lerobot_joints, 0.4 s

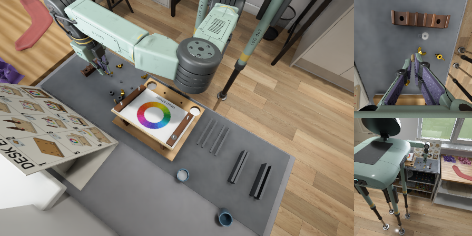R joints -18 102 86 107 78 90 -1, 612 -284 849, 0 0 -100, -100 -4 0, 7. Torso joints 591. Base. Camera 804 170 1375, -34 -18 -92, -57 82 5
{"j1.pos": -18.1, "j2.pos": 101.8, "j3.pos": 86.1, "j4.pos": 106.6, "j5.pos": 77.5, "j6.pos": 90.1, "j7.pos": -1.0, "grip.pos": 5, "t1.pos": 590.8, "forward.pos": 0.0, "left.pos": 0.0, "turn_left.pos": 0.0}

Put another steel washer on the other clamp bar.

{"j1.pos": -20.6, "j2.pos": 100.3, "j3.pos": 88.1, "j4.pos": 106.9, "j5.pos": 79.8, "j6.pos": 88.9, "j7.pos": 1.6, "grip.pos": 0, "t1.pos": 590.8, "forward.pos": -0.2, "left.pos": -0.1, "turn_left.pos": 0.0}
